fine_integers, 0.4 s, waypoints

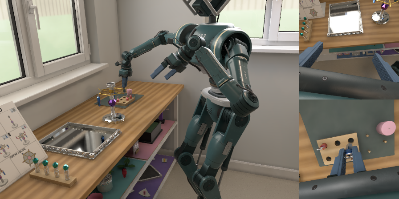R 394 -534 120, 13 -11 -98, -66 -75 0, 15. L 388 194 356, 59 -43 -68, -76 -60 -27, 110. Base. Camera 792 1293 660, -29 -90 -33, -95 31 -3
39354,-53423,11977,28702,-10920,2511,1522,38795,19375,35574,24391,-13575,12027,11000,0,0,0

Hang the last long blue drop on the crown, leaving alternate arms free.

37356,-42591,20138,28947,-9407,3611,21,38777,19386,35580,24389,-13575,12030,11000,0,-3,0
